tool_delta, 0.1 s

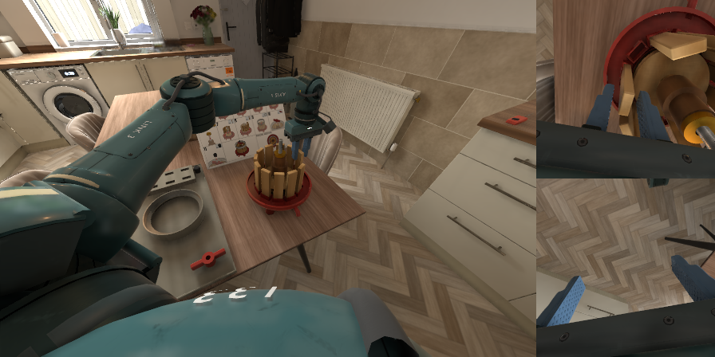R 447 163 33, 0 100 0, -90 0 43, 110. L 108 353 499, 0 100 0, -90 0 -44, 30. Base. Head 26 43. Camera 506, 0 68 73, 100 0 0

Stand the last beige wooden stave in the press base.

R500500500 L500502457500500500500 B500500500 E499500
